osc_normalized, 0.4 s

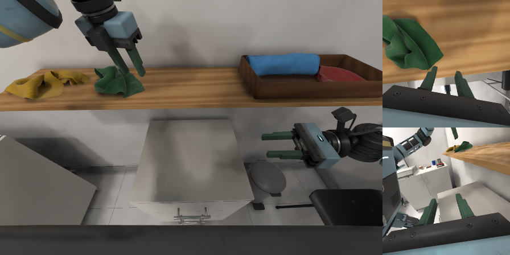R 383 -215 1024, 11 97 -22, 99 -12 -1, 46. L 541 163 1160, 21 -9 -97, -28 -96 3, 43. Base. Head 0 49. Camera 186 0 1323, 66 0 -75, 0 -100 0

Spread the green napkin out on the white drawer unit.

[-0.049, 0.201, -0.325, 0.280, -0.035, 0.050, 0.16, 0.234, 0.107, -0.080, 0.059, 0.108, 0.091, 0.21, 0.000, 0.000, 0.000, 0.000, 0.000]
